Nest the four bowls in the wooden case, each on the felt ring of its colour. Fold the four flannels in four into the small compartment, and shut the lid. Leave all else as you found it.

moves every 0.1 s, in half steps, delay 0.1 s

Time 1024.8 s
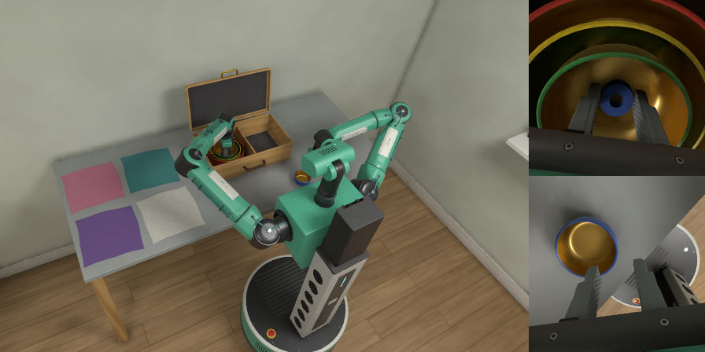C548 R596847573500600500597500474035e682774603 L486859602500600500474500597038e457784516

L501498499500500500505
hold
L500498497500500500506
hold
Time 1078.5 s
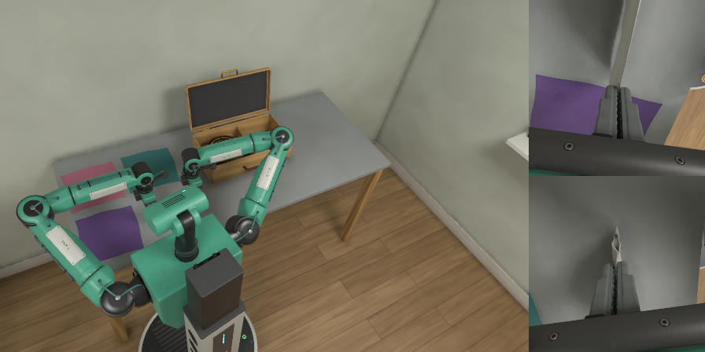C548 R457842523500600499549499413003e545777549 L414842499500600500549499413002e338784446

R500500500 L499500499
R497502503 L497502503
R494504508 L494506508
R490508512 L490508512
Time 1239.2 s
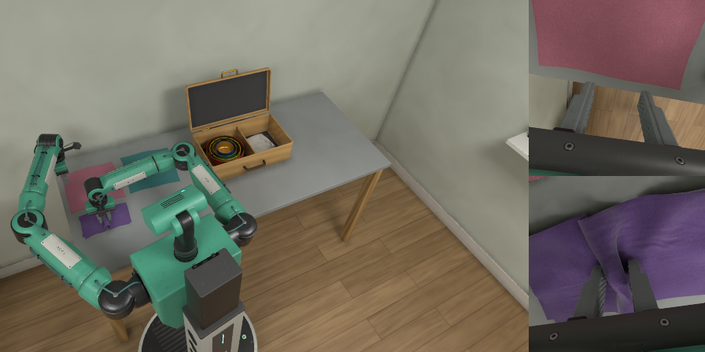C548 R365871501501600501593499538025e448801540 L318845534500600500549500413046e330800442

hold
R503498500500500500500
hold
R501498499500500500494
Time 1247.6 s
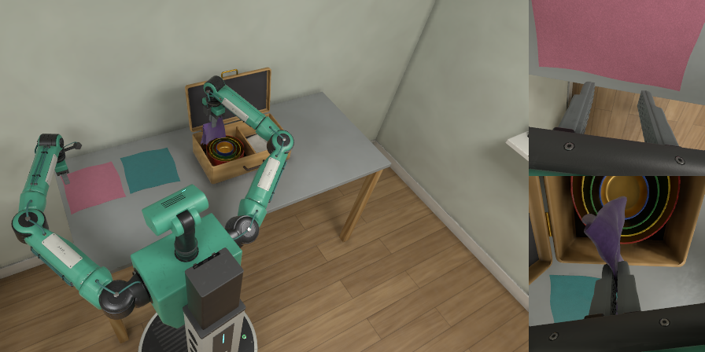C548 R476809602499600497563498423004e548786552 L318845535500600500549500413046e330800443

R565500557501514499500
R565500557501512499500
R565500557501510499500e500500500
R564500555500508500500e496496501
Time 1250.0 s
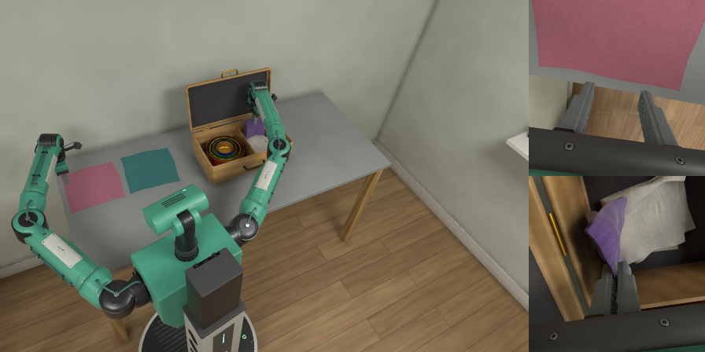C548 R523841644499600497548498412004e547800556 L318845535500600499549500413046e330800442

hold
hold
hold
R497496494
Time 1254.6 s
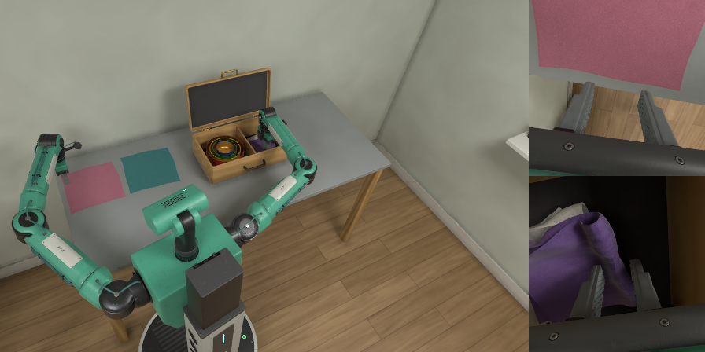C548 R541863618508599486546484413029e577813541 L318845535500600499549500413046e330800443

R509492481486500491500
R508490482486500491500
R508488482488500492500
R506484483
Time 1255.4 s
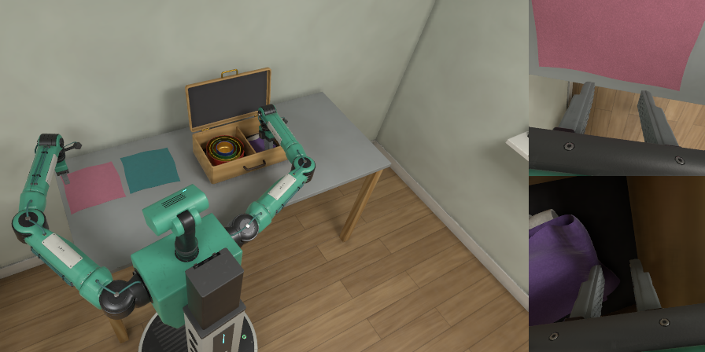C548 R544858613514596475545471415034e575812542 L318845534500600500549500413046e330800443

R488470505515500508506
R481454506519500509500
R473440509522500512503
R466434510519500512500e499484499
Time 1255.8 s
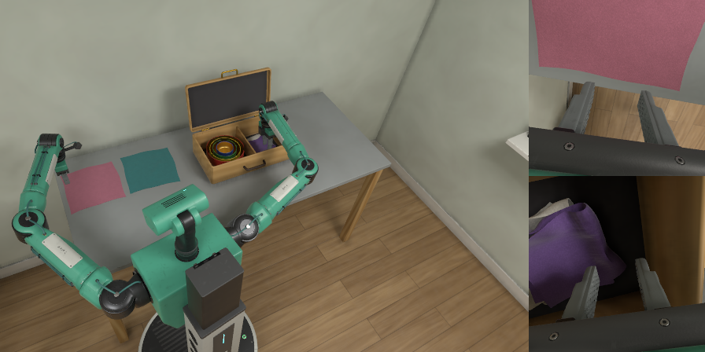C548 R540849615507599489547487412043e578812539 L318845534500600499549500413046e330800443

R461432508514500509500e487478509
R462434505510500505500e481474512
R464440506508500503503
R469446504507500505500
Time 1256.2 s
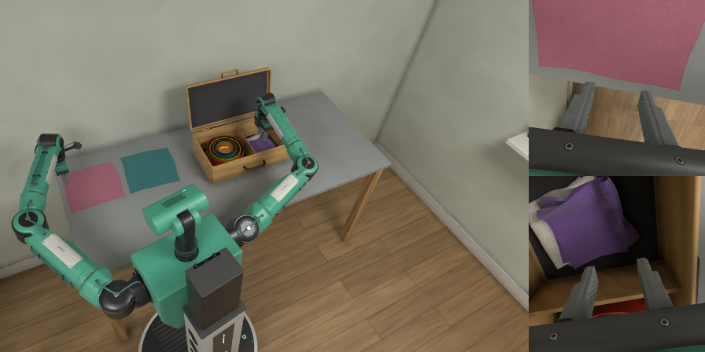C548 R531835618502600498547497412046e575807541 L318846535500600499549499413046e330801443

R477458502506500503500
R484470501
R489482500501500501500
R494490497
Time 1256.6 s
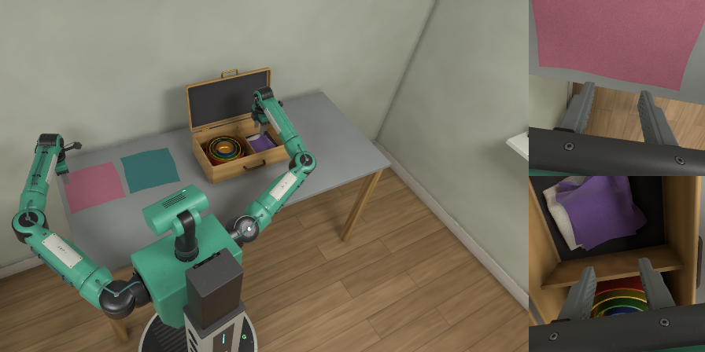C548 R528829618500600500547500412046e573804542 L318845535500600499549500413046e330800443

hold
hold
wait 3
R499500499
hold
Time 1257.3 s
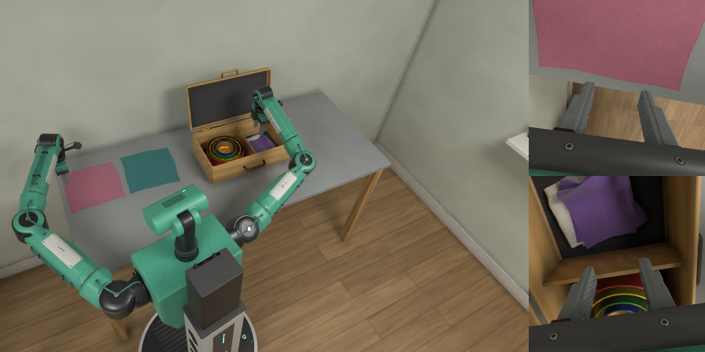C548 R527829618500600500547500412046e573804542 L318845535500600499549500413046e330800443

hold
hold
R495496494
R485496489
R472498485
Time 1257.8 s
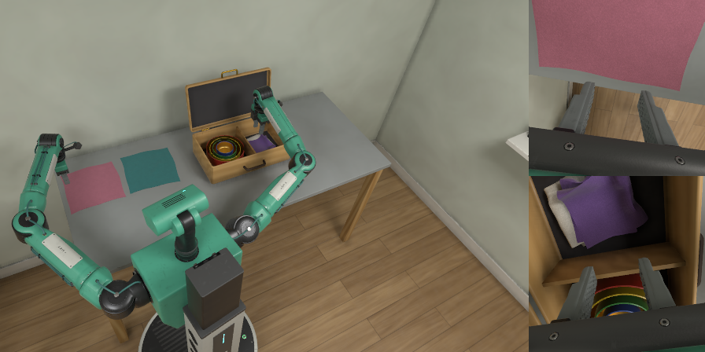C548 R527829618500600500547500412046e573804543 L319845535500600499549500413046e330800443

R460498480
R444496475
R432496470
R421496464
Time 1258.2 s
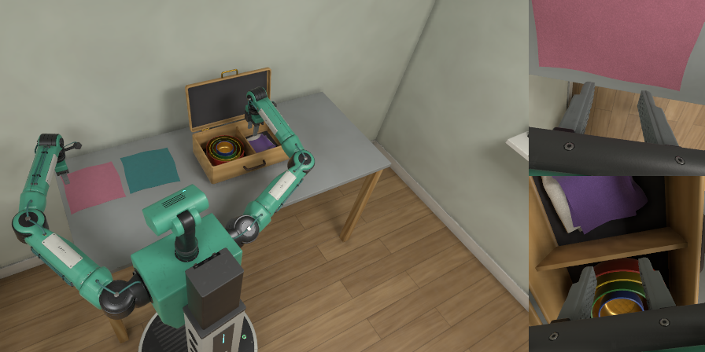C548 R516829614500600500547500412046e570803544 L318845535500600499549500413046e330800443

R411498459e471480516
R406498456e467476517
R403496456e459478521
R403498456e455478522
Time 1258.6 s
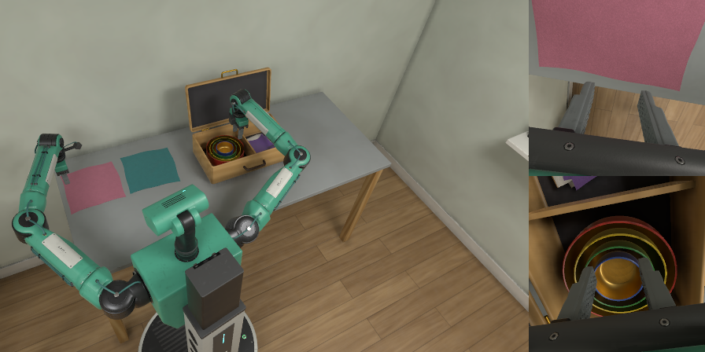C548 R497829606500600500547500412046e564799548 L318845535500600499549500413046e330801443

R404498458
R404496458
R403498456
R403500456
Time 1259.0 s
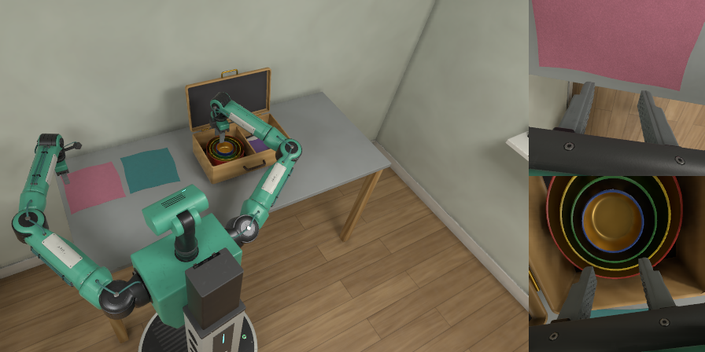C548 R475829597501600500547500412046e553794552 L318845535500600499549500413046e330800443

R404500458e434474520
R404500460e430474518
R403502462e424480518
R403506462499498501500e420484516
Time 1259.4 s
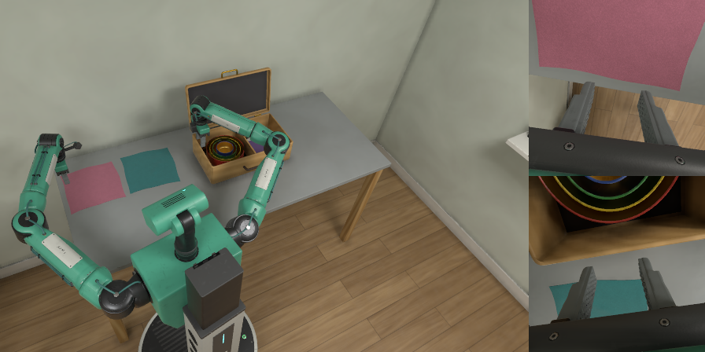C548 R454829588501600501547500412046e538789556 L318845534500600500549500413046e330800443

R403508462e417486513
R401510463e413488512
R401512466e410492509
R402512467e408494506
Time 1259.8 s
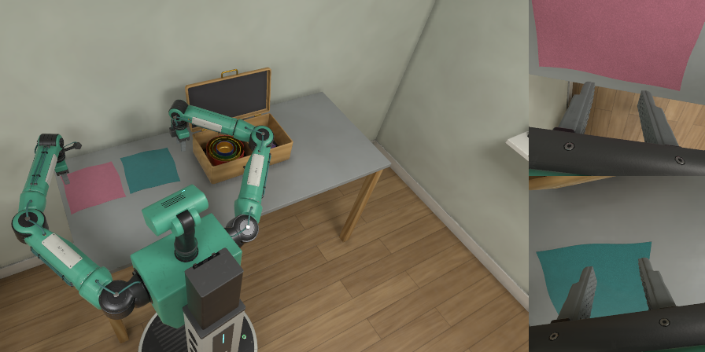C548 R432832581501600500548500412046e520786559 L318845535500600500549500413046e330800443

R402514467e407498502
R402514467e404504499 L500498497
R402516467e401504493
R402516470
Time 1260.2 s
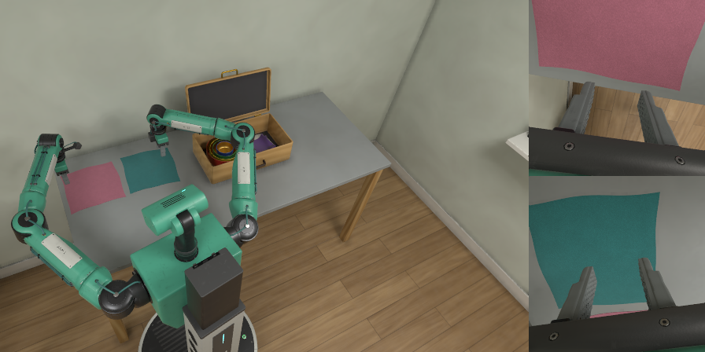C548 R410836574501600500548500412046e499786558 L318845534500600500549500413046e330800442

R402516470499500501500
R404516469
R404516469500498500500
R405516470
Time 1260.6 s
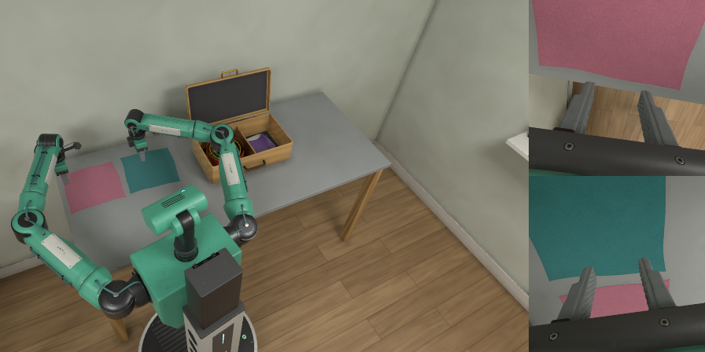C548 R388839568501600499548499412046e478788553 L318845534500600500549500413046e330800442

R408516470
R416514474
R429512478
R443510482
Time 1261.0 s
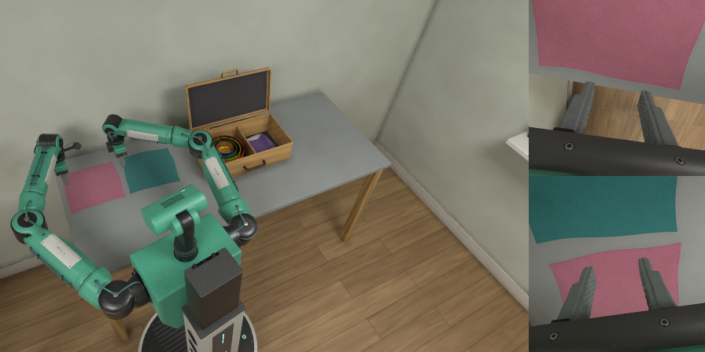C548 R368843562501600499548499412046e458792545 L318845534500600500549500413046e330800442

R457506485
R472504490
R483502494
hold
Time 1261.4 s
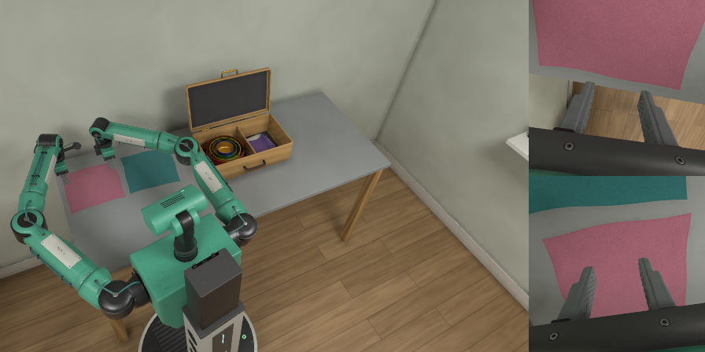C548 R360845560501600500548499412046e451794540 L318845534500600500549500413046e330800442

hold
R503498500
hold
hold
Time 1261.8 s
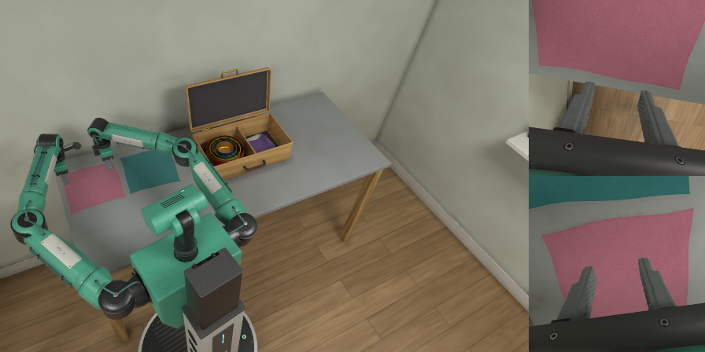C548 R358845559501600500548500412046e450794539 L318845534500600500549500413046e330800442

R504502499 L503502500
R504506499 L503506500
R504516499 L504514499
R504524499 L503522497
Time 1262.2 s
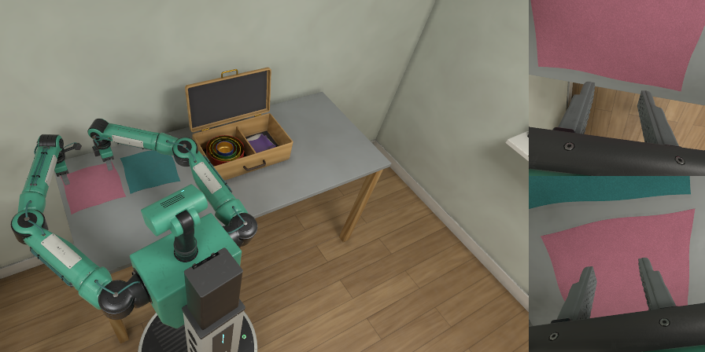C548 R358847559500600500548500413046e450795540 L318847534500600500549500413046e329801442

R506532500 L501532499
R507540499 L503540500
R507550499 L503550500
R507552499e500524506 L503552500
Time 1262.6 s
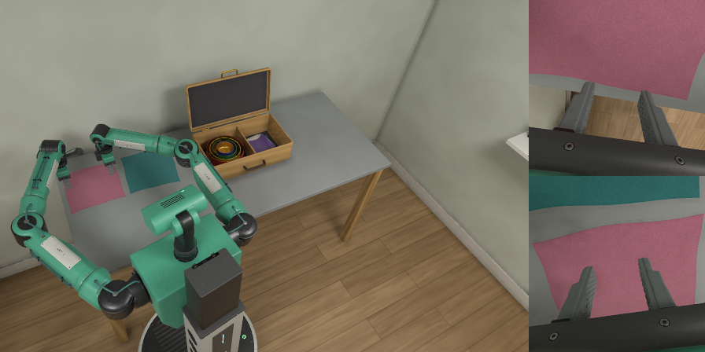C548 R359856559501600500548500412046e451799542 L318857534500600500549500413046e328806442

R507550499e498522504 L503550500
R507544499 L503542500
R506536497 L504534499e502514509
R504526499 L503526500
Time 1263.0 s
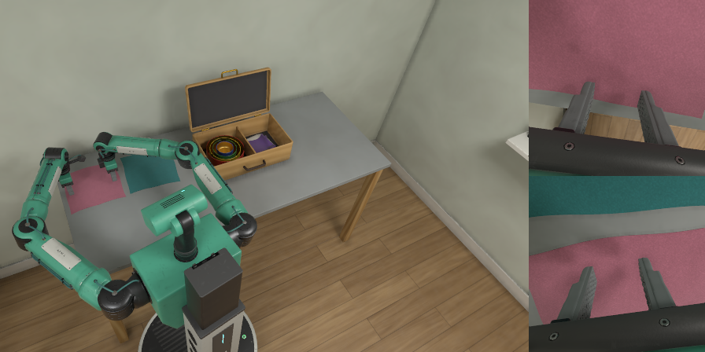C548 R360867559501600500548500413046e452803543 L318867535500600499549499413046e328811442

R504516499 L503516500
R504510499 L503510500
hold
hold
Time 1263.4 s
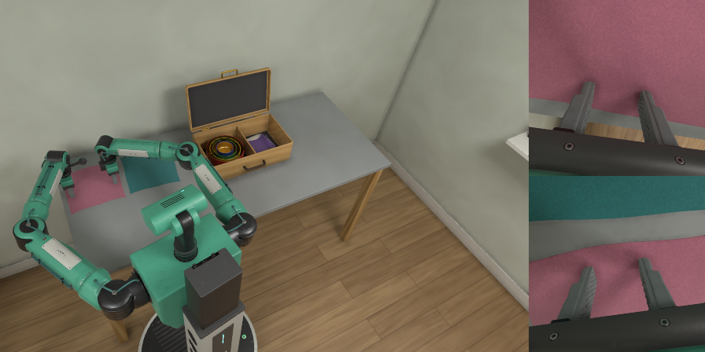C548 R360870559501600500548500412046e452805544 L318870535500600500549499413046e328812442

L503498497
hold
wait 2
R504498502
hold
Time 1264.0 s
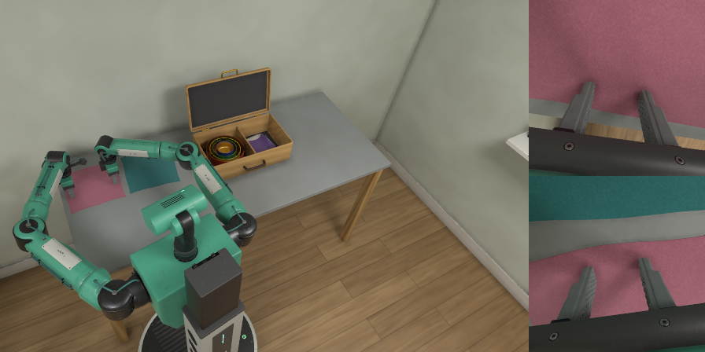C548 R360870559501600500548500413046e452805544 L318870535500600500549500413046e328812442

hold
hold
R504500499
R504502499 L501502499
R503504500 L503504500
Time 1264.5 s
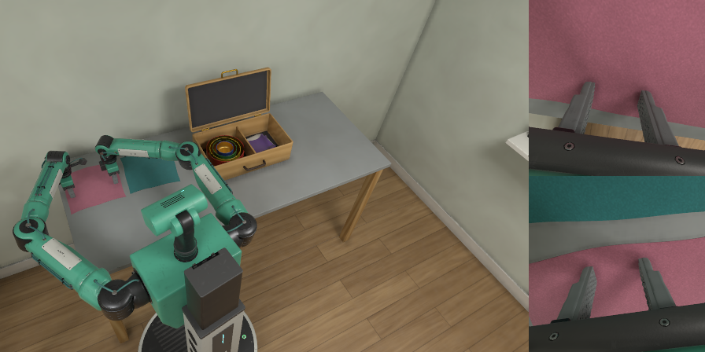C548 R361870560501600500548500413046e453805544 L318870535500600500549500413046e328812442

R501506499 L501504499
R501506499 L501506499500500500497
R501506499
R503506500
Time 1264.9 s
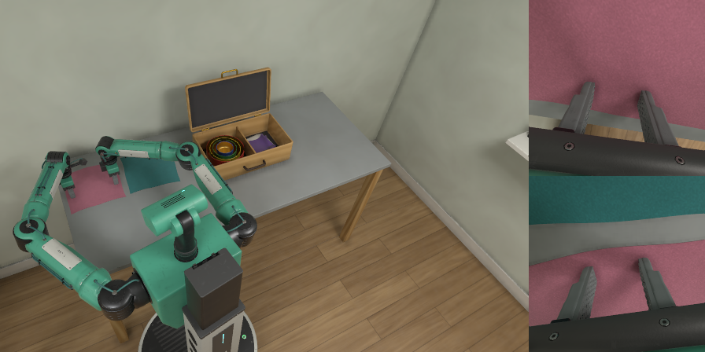C548 R361871560501600500548500412046e452806544 L318870535500600500549500413044e328812442

R503508500 L501504499
hold
R503506500 L501506499
hold
L501506499500500500503
hold
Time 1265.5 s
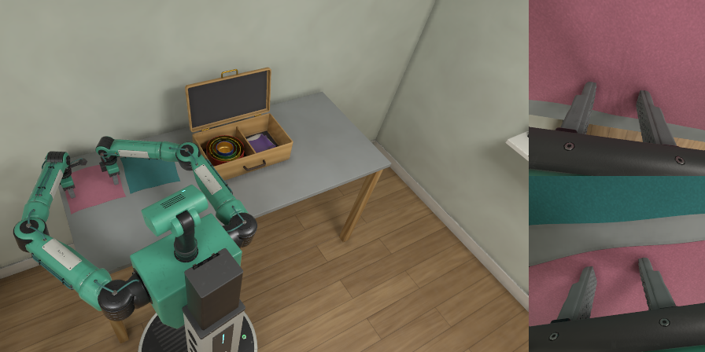C548 R361871560501600500548500412046e452806544 L318870535500600500549500413044e328812442

L501506499500500500497
hold
hold
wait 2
R501506499500500500492 L501506499500500500494
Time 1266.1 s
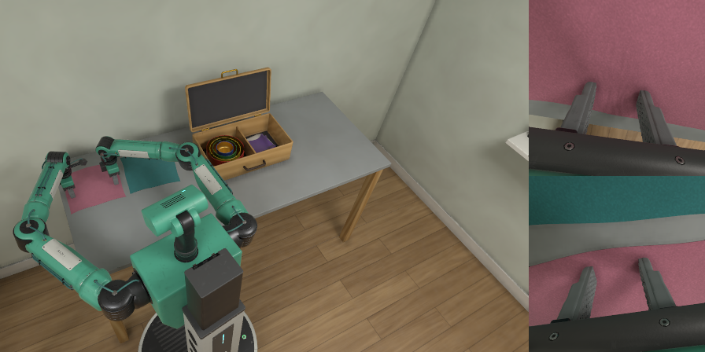C548 R361871560501600500548500412046e452806544 L318870535500600500549500413043e328813442

hold
L501504499
hold
R503506500500500500492 L501504499499500499492
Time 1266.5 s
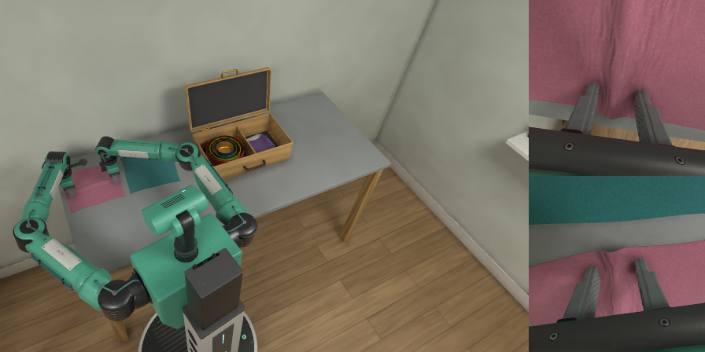C548 R361871560501600500548499412038e452806544 L319870535500600500549500413038e327812442

hold
hold
L501506499
R503504500499500501492 L501506499500500500492
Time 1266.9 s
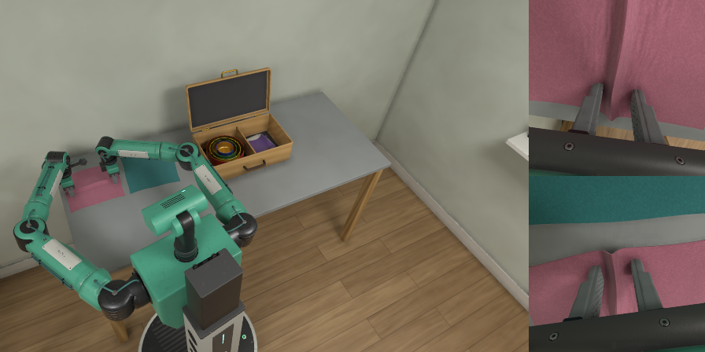C548 R361871560501600500548499412030e452806544 L318870535500600500549500413030e328813442

hold
R503506500 L501504499
hold
R503506500500500500493 L501504499500500500493
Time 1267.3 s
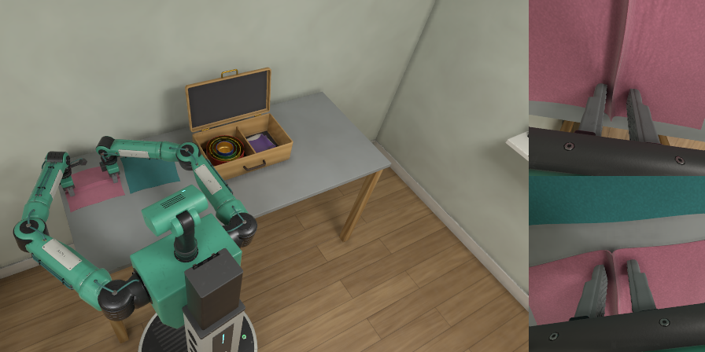C548 R361871560500600499548499412023e452806544 L318870535500600500549500413022e328813442

L501506499
hold
hold
R503506500500500500493 L501504499499500501493
hold
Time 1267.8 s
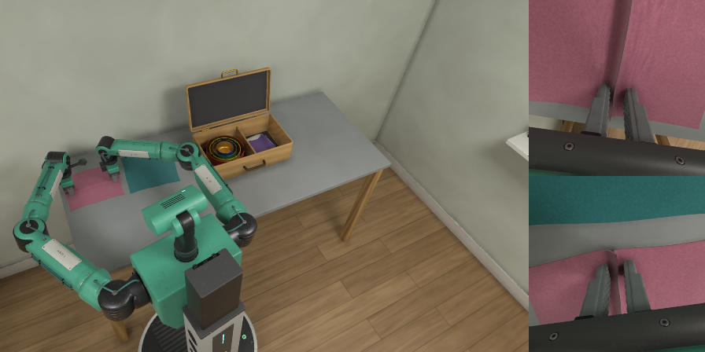C548 R361871560500600499548499412009e453806544 L318870535500600500549500413008e328813442

hold
L501506499
R501506499500500500495 L501506499499500499495
hold
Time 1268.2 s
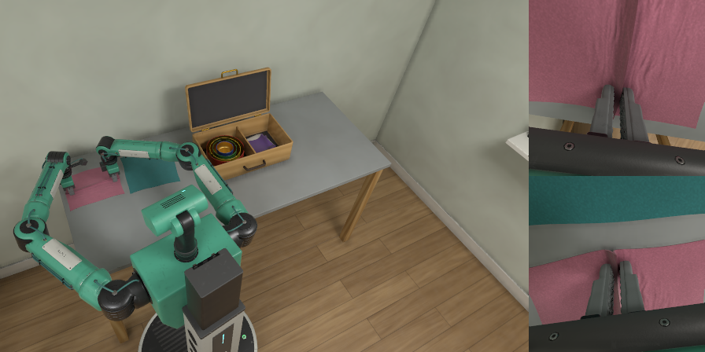C548 R361871560500600499548499412003e452806544 L318870535500600500549500413002e328813442

hold
L501504499
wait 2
R501502499 L501502499
R501498499 L501496499
R503488500 L503488497
R504478499 L503478497
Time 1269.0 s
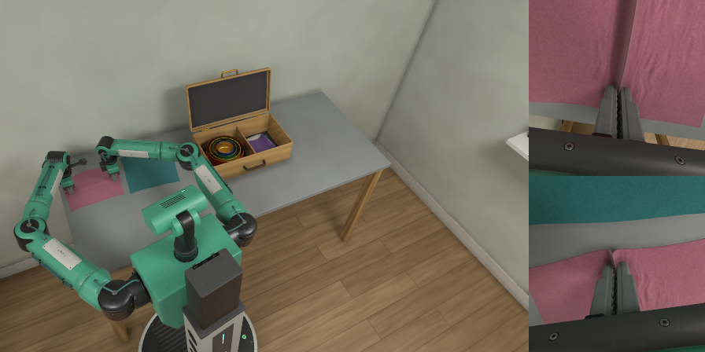C548 R361871560500600499548499412003e453805544 L318870535500600499549499413002e328812442

R503468497 L503466497
R503462497 L503460497
R504456499 L503458500
R503454500 L503454500
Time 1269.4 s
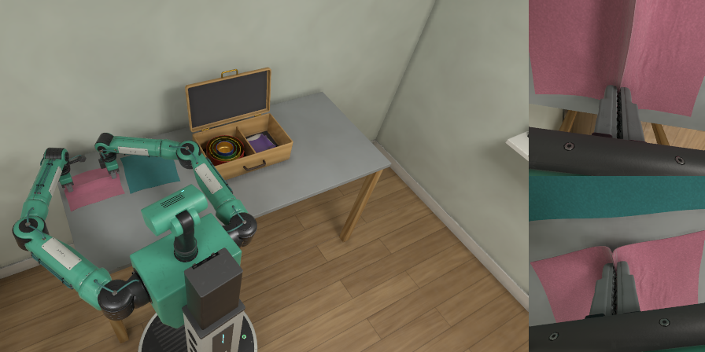C548 R361864560500600499548499412003e453802544 L318863535500600499549499413002e328809442

R503454500 L501452499
R503454497 L501454499e510478507
R503454497 L501454499e511474509
R503454500 L503454497
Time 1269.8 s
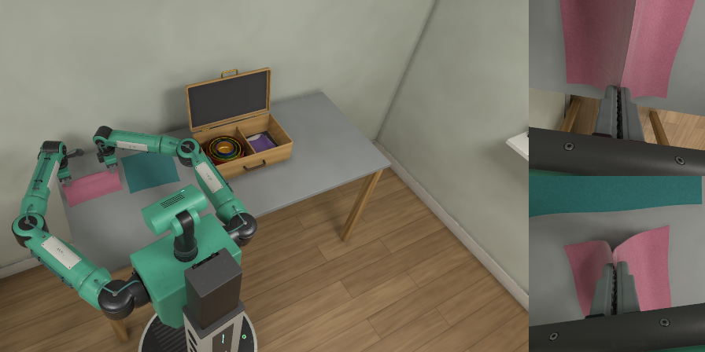C548 R361854560500600499548499412003e453797543 L318853535500600499549499413002e329803443

R503456500 L503456497
R504462499501500499500 L501460499
R503468500 L503466500
R503474500 L504474499
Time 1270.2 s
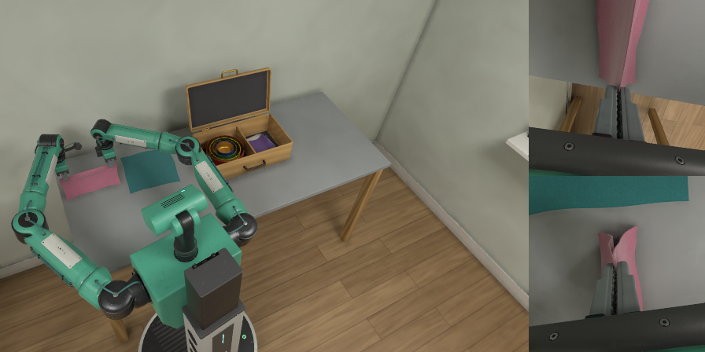C548 R361845560501600500548499412003e452793541 L318844535500600499549499413002e330800443

R503482497 L503482500
R503488497 L501488499
hold
hold
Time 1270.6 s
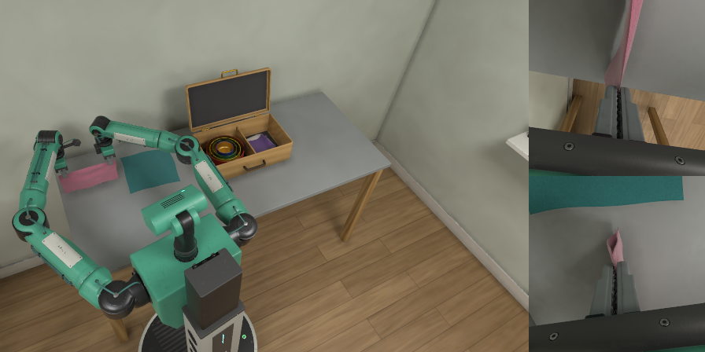C548 R361842560501600500548499412003e452792540 L318841535500600499549499413002e331799444

hold
hold
hold
hold
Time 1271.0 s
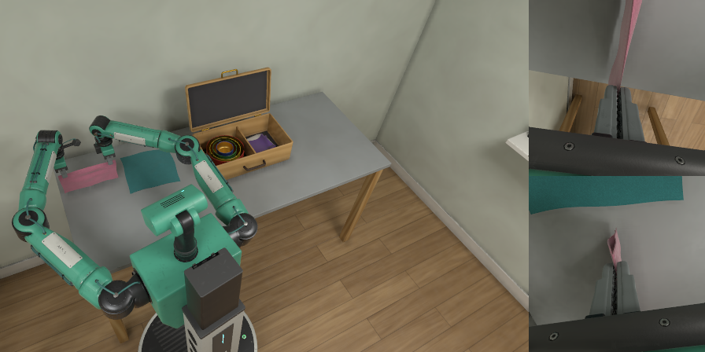C548 R361842560501600500548499412003e452792540 L318841535500600499549499413002e331799444

hold
hold
hold
R504500496 L504500496
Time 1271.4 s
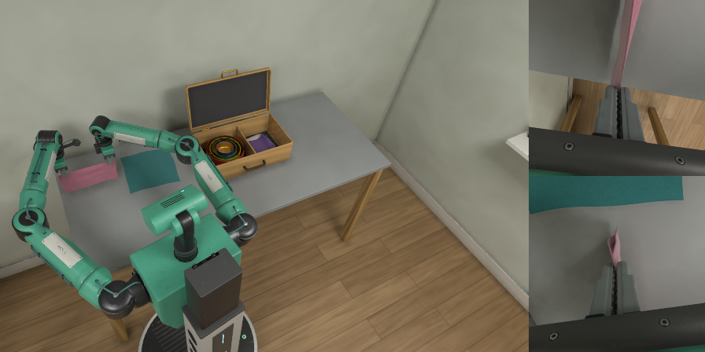C548 R361842560501600500548499412003e452792540 L318841535500600499549499413002e331799443

R506502492 L506500492
R511504485 L511502485
R515506478 L514506479
R520508474 L518510472
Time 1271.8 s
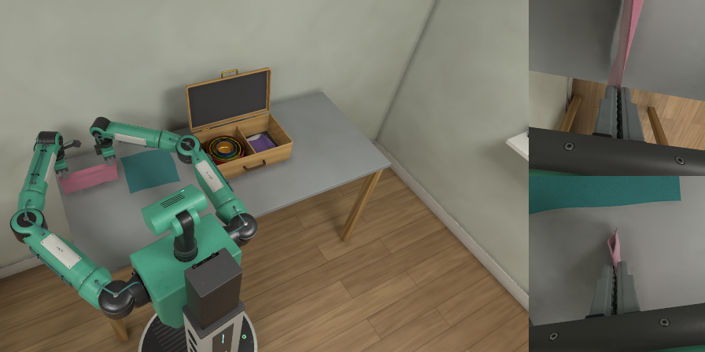C548 R362843557501600500548499412003e455792542 L320842533500600499549499413002e329799440

R521510470 L521512470
R521514470 L520514468
R520518468 L518516470e486506475
R520522471 L517520471e487506477
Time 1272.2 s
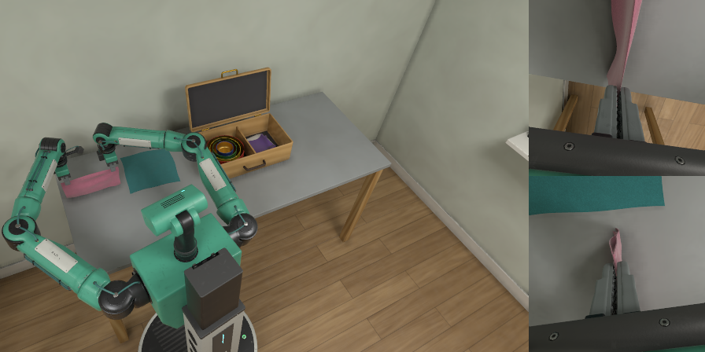C548 R366846551501600500548500412003e460791545 L323845526500600499549499413002e324801433

R518522472 L518522472e487510474
R517524474 L517524474
R518526475 L515526475
R518526475 L515526475
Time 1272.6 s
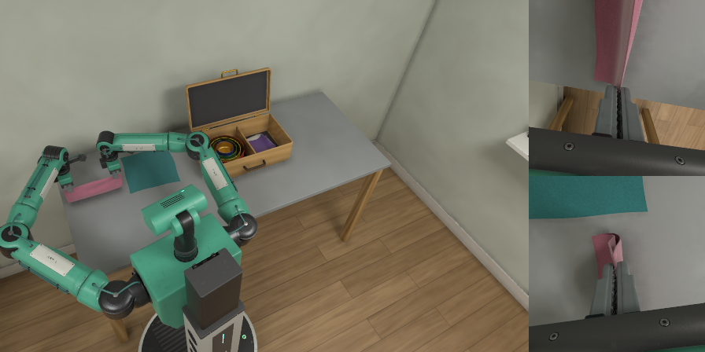C548 R369852545501600500548499412003e463792548 L327851520500600499549499413002e321803427

R517526474 L517524474
R517526474e507506505 L517524474
R518526475e507504505 L515526475
R517526477 L517526477
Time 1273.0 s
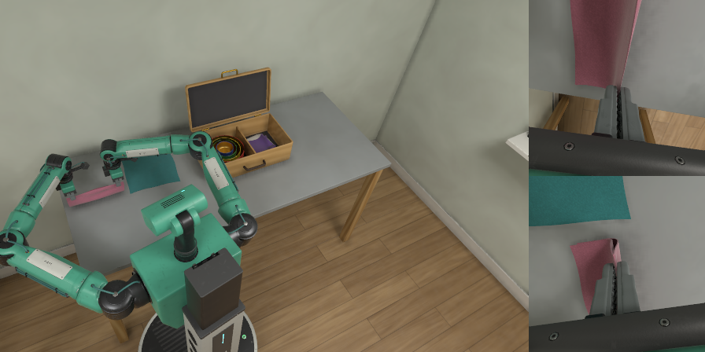C548 R372858540501600500548500412003e465793549 L330857515500600499549499413002e319806422

R515526475 L515526475
R517526474 L517526474
R518524472 L517524474
R520522474 L518522472e494506481
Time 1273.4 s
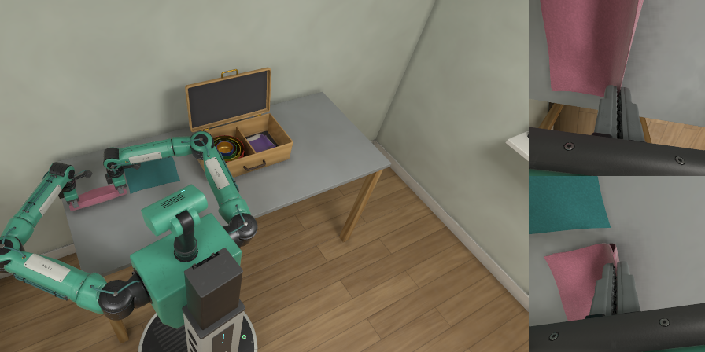C548 R375864534501600500548500412003e466795550 L333863509500600499549499413002e317809418

R518520475499500501500 L518520472
R515518475 L515516475
R515514478 L514514479
R511508485 L509508486
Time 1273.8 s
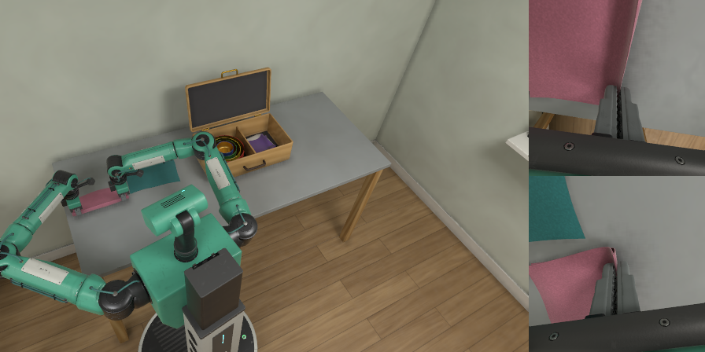C548 R379869529500600499548499412003e468796551 L336868504500600499549499413002e316810413

R507504490 L506504492
hold
hold
hold
